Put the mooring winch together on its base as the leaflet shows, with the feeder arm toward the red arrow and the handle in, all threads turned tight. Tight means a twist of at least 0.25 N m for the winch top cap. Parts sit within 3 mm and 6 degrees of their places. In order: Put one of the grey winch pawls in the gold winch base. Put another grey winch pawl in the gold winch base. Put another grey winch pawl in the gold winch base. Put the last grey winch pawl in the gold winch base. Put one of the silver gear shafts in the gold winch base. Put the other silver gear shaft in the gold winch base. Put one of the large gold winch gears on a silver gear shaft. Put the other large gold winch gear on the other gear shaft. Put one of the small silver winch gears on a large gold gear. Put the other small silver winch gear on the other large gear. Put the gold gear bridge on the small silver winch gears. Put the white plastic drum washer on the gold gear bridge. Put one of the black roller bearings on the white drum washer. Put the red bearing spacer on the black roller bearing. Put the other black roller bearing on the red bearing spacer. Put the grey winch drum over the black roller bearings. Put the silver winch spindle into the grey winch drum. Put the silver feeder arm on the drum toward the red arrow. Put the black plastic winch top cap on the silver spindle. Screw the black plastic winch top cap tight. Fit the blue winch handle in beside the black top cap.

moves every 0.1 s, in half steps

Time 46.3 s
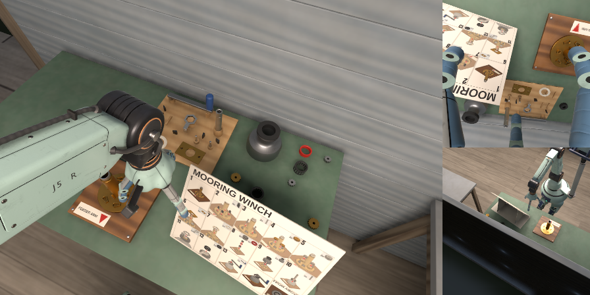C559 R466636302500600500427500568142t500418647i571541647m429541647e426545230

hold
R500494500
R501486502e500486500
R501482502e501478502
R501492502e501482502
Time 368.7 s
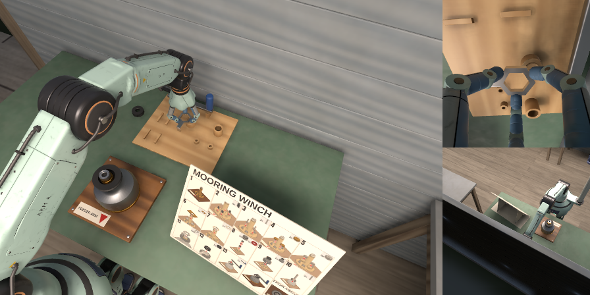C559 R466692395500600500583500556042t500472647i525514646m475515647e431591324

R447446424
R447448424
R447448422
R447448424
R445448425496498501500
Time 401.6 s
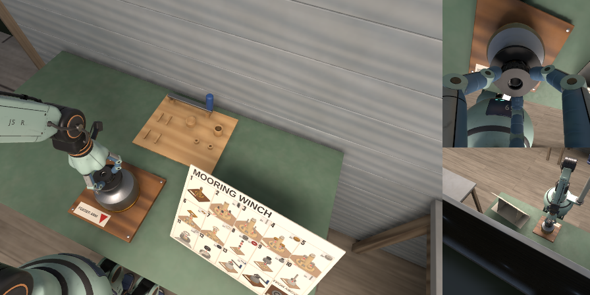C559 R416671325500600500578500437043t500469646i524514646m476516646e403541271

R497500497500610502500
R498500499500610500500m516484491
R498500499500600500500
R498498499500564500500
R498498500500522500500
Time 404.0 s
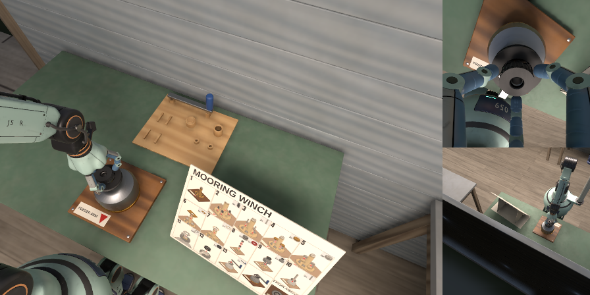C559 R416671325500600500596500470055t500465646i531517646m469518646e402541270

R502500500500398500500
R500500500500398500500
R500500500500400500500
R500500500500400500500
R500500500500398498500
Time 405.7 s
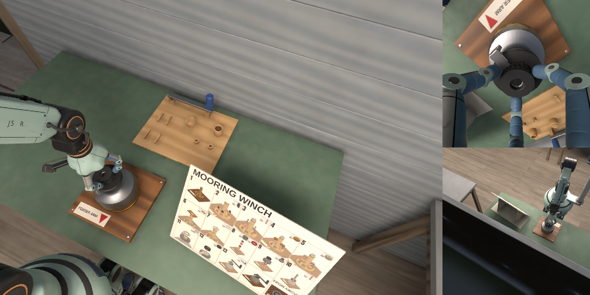C559 R416671325500600500505500600049t500468646i529516646m472517646e403541270

Rt500505500i497498500m504497500
Rt500505500i501501500m499500500
Rt500502500
Rt500505498i493496498m508495497
Rt500510496i485491495m516491494
R500500502500506500500t500515494i480488492m521488491
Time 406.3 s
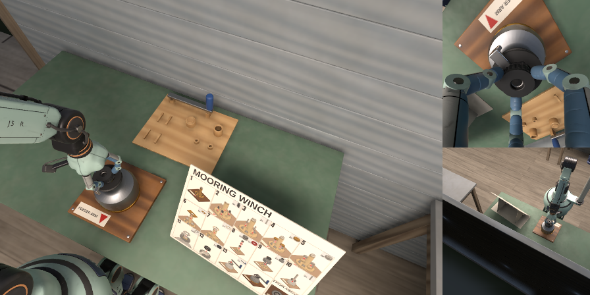C559 R416671325500600500506500600044t500472646i527515646m473515646e403541270

R500500500500540500500i481490492m519489492
R500500500500574500500
R500498500500590500500
R500498500500594500500
R500500500500594500500
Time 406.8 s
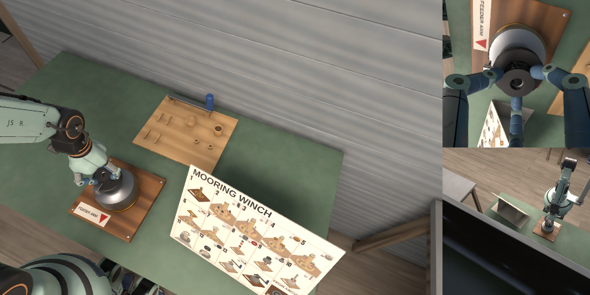C559 R416671325500600500572500570043t500472646i527514646m474515646e402541270

R502500500500594500500
R502500500500594502500
R502500500500596502500m516488493
R501500498500594500500
R501500498500586500500
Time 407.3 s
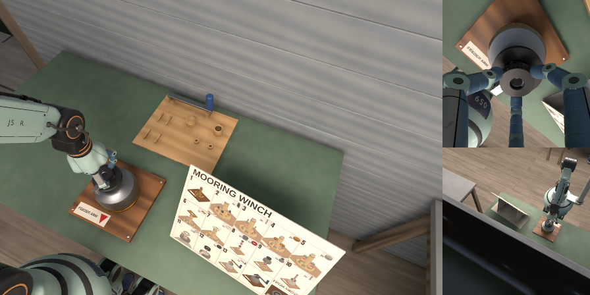C559 R416671325500600500599500488043t500472646i528514646m475515646e403541271

R501498498500554500500
hold
Ri480494492m515488493
hold
R501500498498506500500
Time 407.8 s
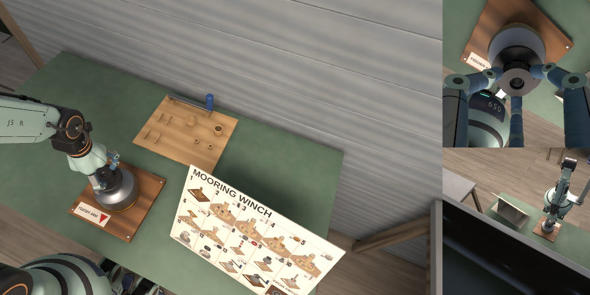C559 R416671325500600500596500472043t500471646i528513646m475515646e402541271

R501500498498540500500
R501500498500574500500m514487493
R501500498500590500500
R501498498500586500500i478496493m513485493
R501500498500554500500
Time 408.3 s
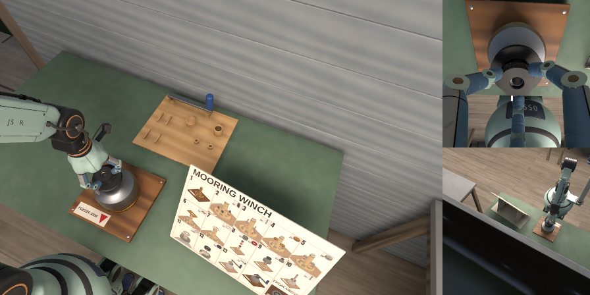C559 R416671325500600500560500420043t500471646i529509645m478517646e402541271

R501500498500522500500i477501493m509482493
hold
Ri475503493m507479493
Rt500511496i482499495m508487495
Rt500504499i494500499m502495499
Rt500499500i501500500m499501500
Rt500497500i502502500m497502500
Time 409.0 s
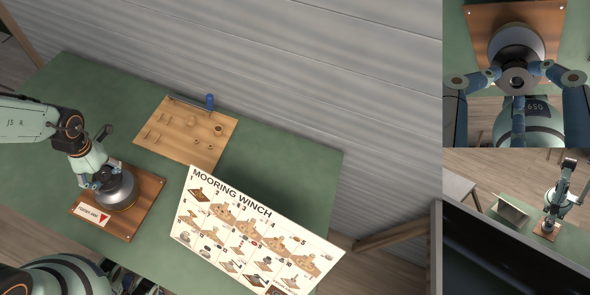C559 R416671325500600500556500417046t500469647i531508646m477518646e402541271

R502500500t500496500i503504500m496502500
hold
Ri501501500
Ri499502500m497500500
R500498500t500499500i498504501m496499501
R500484500i498505501m496498501
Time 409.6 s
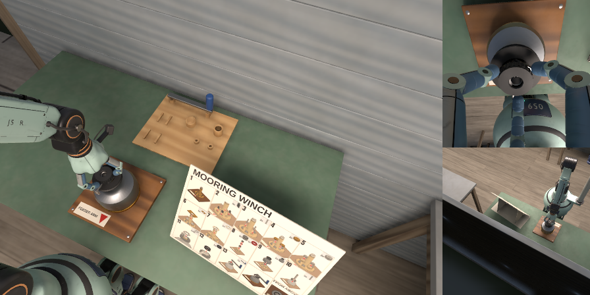C559 R416670325500600500556500417054t500465647i532514646m472519646e402541271

R500468500i499504501
R500462500i499503500
R500468500
R500482500i500501500
R500494500m499500500
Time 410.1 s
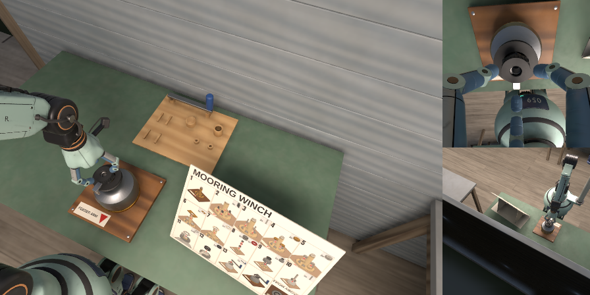C559 R416663325500600500556500417055t500465647i531517646m470518647e401540264

hold
hold
R516498525502476500500t500495500i504503500m495502500
R533494552502452500500
R546496573501436498500
R553498586503422495500i502501500
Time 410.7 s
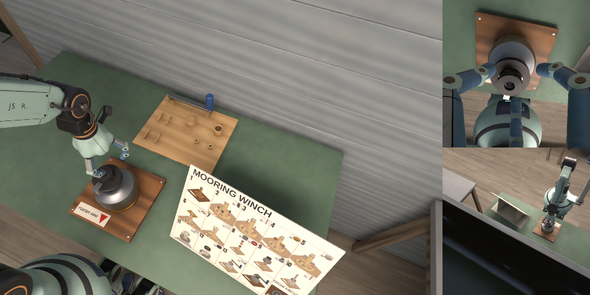C559 R422662335500600501579500438064t500460647i534520646m465520647e403541272

R556504588505418495500
R556508588505416495500
R556514590504414493500
R556518590504412493500
R556522588504414491500
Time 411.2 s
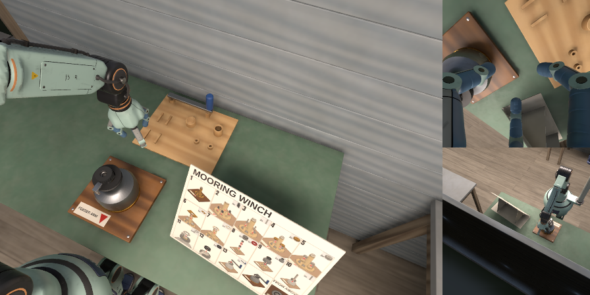C559 R438665360502600505599497514065t500460647i535520646m465520647e412550291

R556524588504414491500
R553526586502416491500
R554530588502414489500
R553532586504416489500
R553532584504414489500
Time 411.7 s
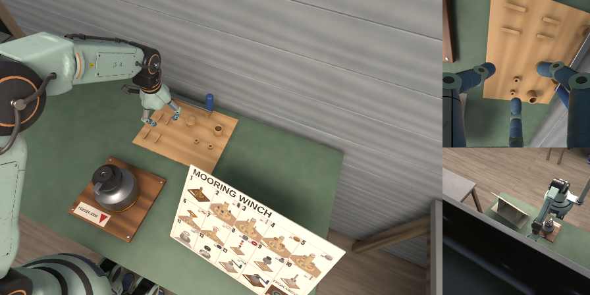C559 R453673384504599509557490582065t500460647i535520646m465520647e421566309

R553532584503414487500
R553534586501416485500
R554534588501416485500
R554534588501414485500
R549532579501420485500
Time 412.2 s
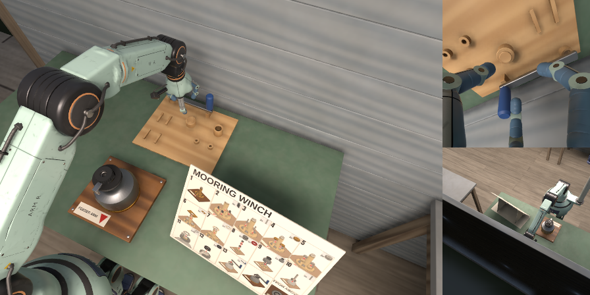C559 R468682407506599513479489597065t500460647i535520646m465520647e430591324

R544532574501428485500
R532536556502448489500
R518546533503468493500
R508536517
R503514505502496500500
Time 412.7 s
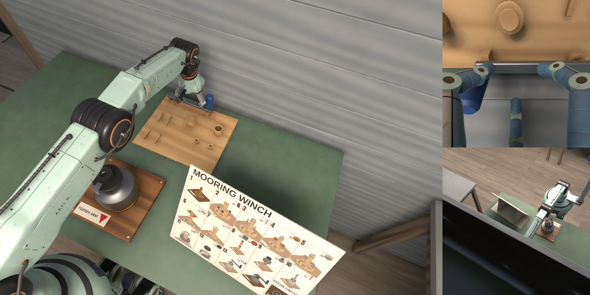C559 R476692419507598516440492580065t500460647i535520646m465520647e434618331

hold
hold
R501518504501500498500
R501536506
R499542504501500498500
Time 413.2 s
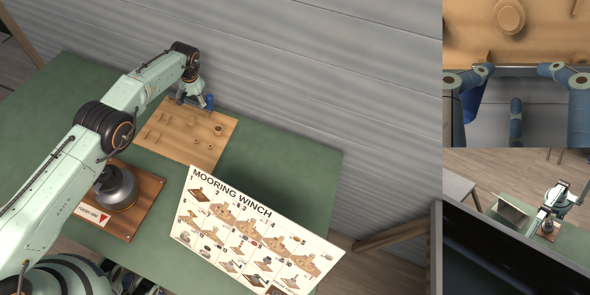C559 R476696420508598517439491579065t500460647i535520646m465520647e434620332

R501538504
R500532502
R500530500
R500518500
hold
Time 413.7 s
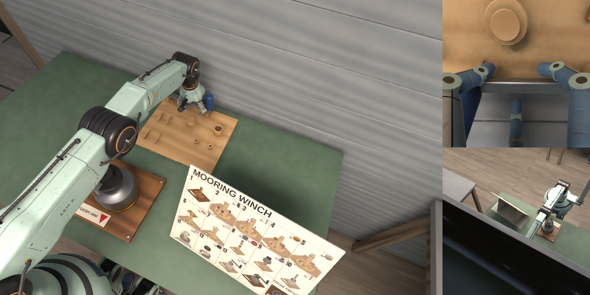C559 R476704420509598517439492579065t500460647i535520646m465520647e435625332

hold
Rt500511500i491495500m509495500
Rt500512500i490494500m508496503
Rm514492498
Rt500507499m515491496
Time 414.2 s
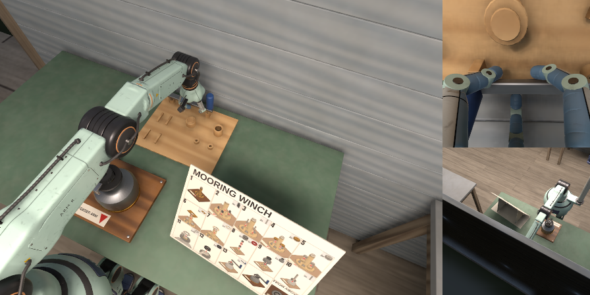C559 R476704420509598517439491579043t500471647i526515647m475514647e435625332

Rt500507499m517491494
Ri498499500m514492495
Rt500505499i497500500m515492494
Rt500503499i495500500m516491493
Rt500502498i494500499m515491492
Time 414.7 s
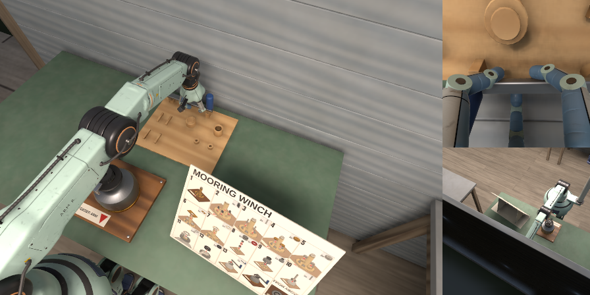C559 R476704420509598517439491579036t500473647i526514647m482511646e435625332

Rt500501497i492500498
Rt500501497i492501498
hold
R500498500
R500482500
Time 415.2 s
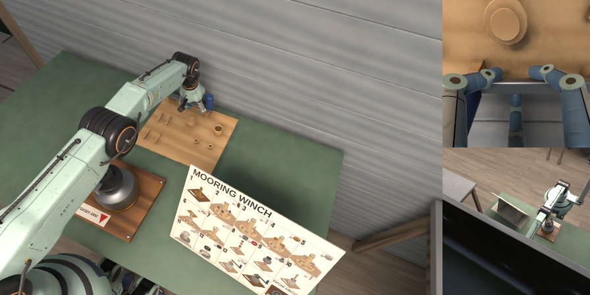C559 R476704420509598517439491579037t500471645i525513647m482510645e435625332

R500466500
R500458500
R500462500
R500474500
hold
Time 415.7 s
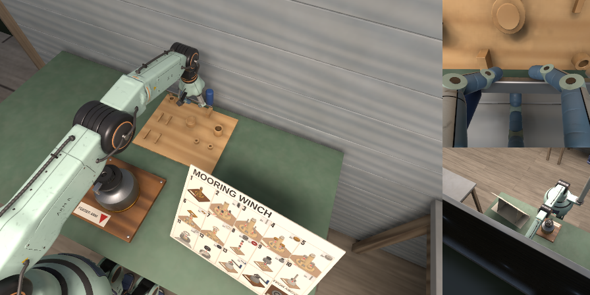C559 R476696420509598517439491579037t500471645i526513647m482509645e434619332

hold
R492486475
R484472448498500500500
R478456423
R475454409
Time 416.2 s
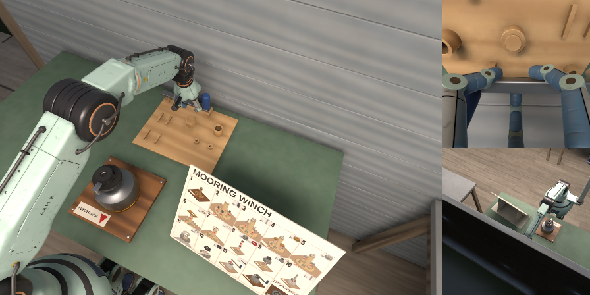C559 R473689408509598517439492579037t500471645i526513647m482509645e432598326

R471450404496500501500
R471452402
R473452404
R473450404494500501500
R471450404
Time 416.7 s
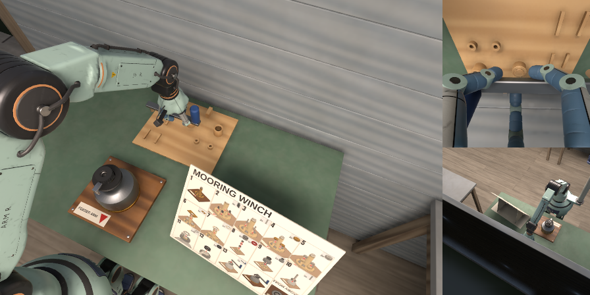C559 R465676382509598516439493579037t500471645i526513647m482509645e426568309

R471452404
R471452404494500501500
R471452402
R473454404
R473456404497500503500
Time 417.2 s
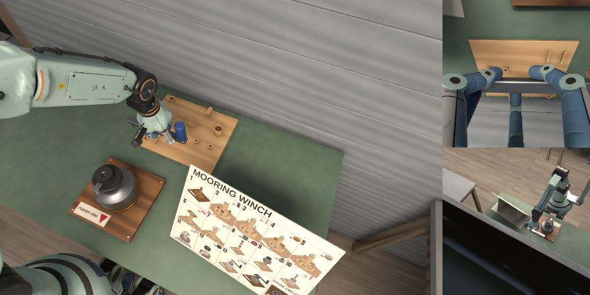C559 R457663355508599514439494579037t500471645i526513647m482509645e417550288

R472458400495502503500
R471464402494500501500
R470470398
R470476398494500501500
R471484396
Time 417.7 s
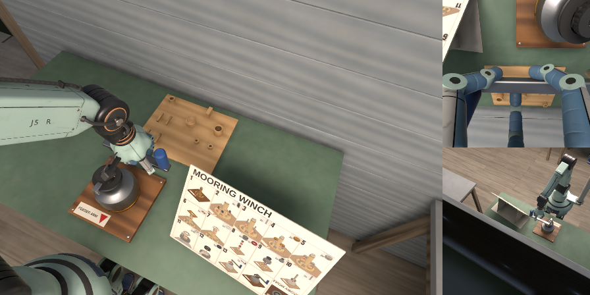C559 R448655327507599511439496579037t500471645i526513647m482509645e405540265

R472496400
R478514423496500501500
R487528454
R496524482
R499510496
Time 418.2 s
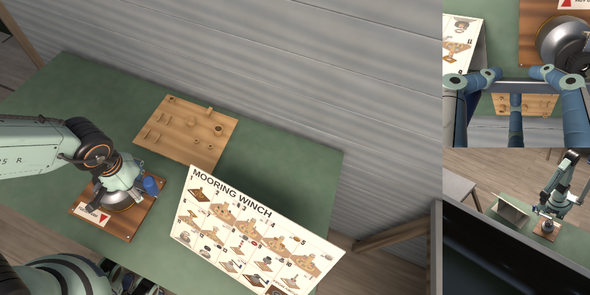C559 R444659313507599510440496580037t500471645i526513647m482509645e398538256

hold
hold
R500502502498500499500
R499506506495502495500
R499508504
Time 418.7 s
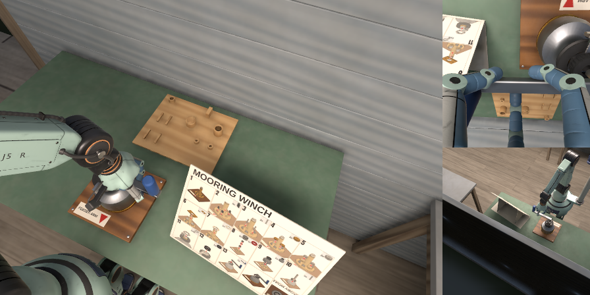C559 R444660313509599507440500580037t500471645i526513647m482509645e399538257

R498508500
R500508500
R500508500
R500506500
R502504500500500498500
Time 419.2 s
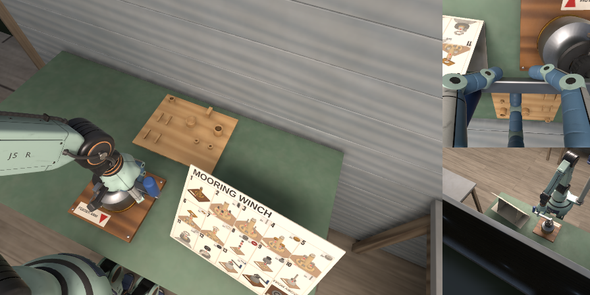C559 R444662313509599507440500580037t500471645i526513647m482509645e401539259

R502502500
R500500502
R499500502
R496500501
hold
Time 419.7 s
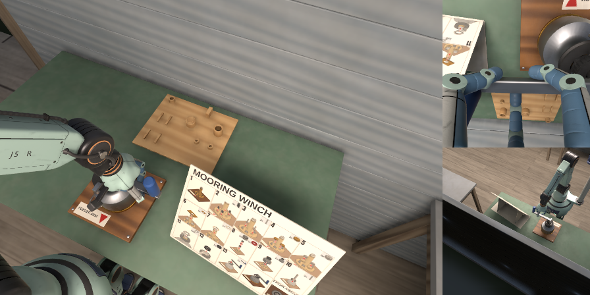C559 R443663314510599507440500580037t500471645i526513647m482509645e401539259

R498500499
R499500496
R499500496
R501500498
hold
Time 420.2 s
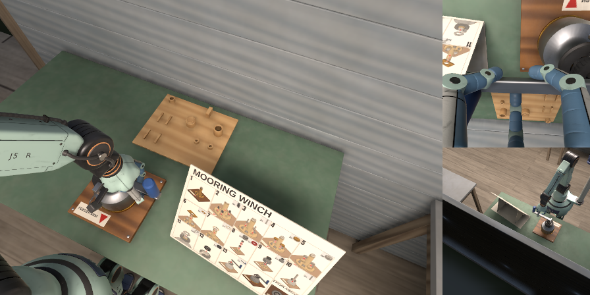C559 R443663313510599507440500580037t500471645i525513647m482509645e401539259

R502500500
R502500501
hold
R500500502
hold
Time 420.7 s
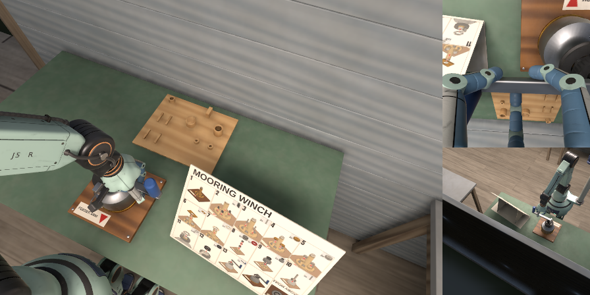C559 R444664313510599507440500580037t500471645i526513647m482510645e401539260

hold
R500500498
hold
hold
hold
R496498501497500497500
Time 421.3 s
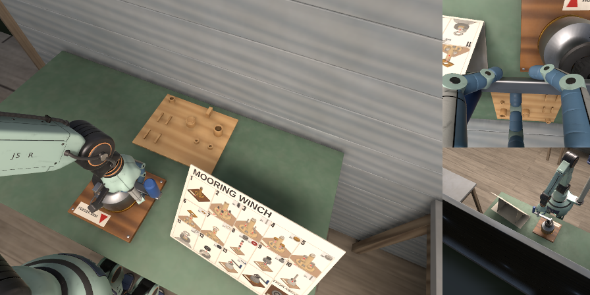C559 R444664313510599507440501580037t500471645i526513647m482510645e401539260

R495498503494500493500
R497504503
R500512500
R502516500
R500514500
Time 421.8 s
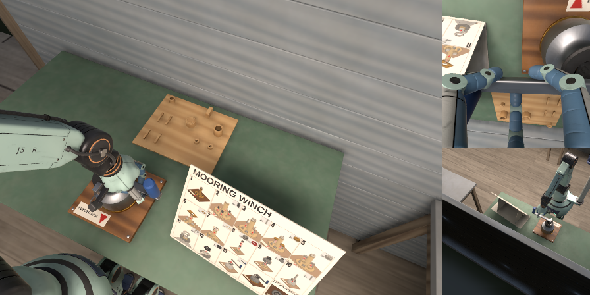C559 R443667313513599504440504580037t500471645i526513647m482509645e403539262

R500512498501500504500
R502512500504500507500
R506510499504500509500
R505508497504500509500
hold
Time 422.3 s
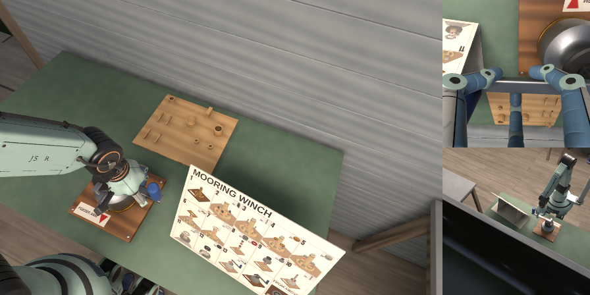C559 R444670313506600507440497580037t500471645i526513647m482510645e405540265

R500500500
R500500500500500500500
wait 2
Rt500501502i499501500m511494495
Rt500500501i499500500m504498499
Rt500499500i501501500m499501500
Rt500497499i502502500m497502500
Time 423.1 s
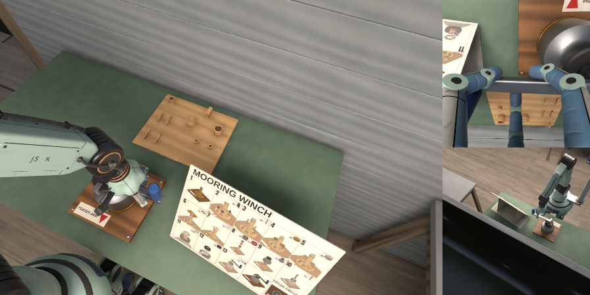C559 R444670313506600507440497580039t500470646i527513647m480510646e405540265

Rt500495499i504503500m496502500
Rt500484500i513509499m482511500
Rt500487501i510507499m483510501
Rt500494501m487508501
Rt500500501i502502500
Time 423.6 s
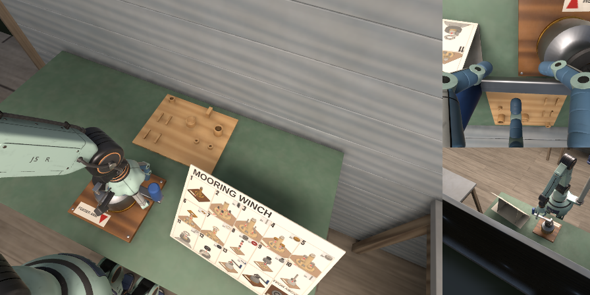C559 R444670313506600507440497580070t500456646i538521646m464520646e405540265

hold
R500498500
R500486498
R499468496
R498450499
R492438502
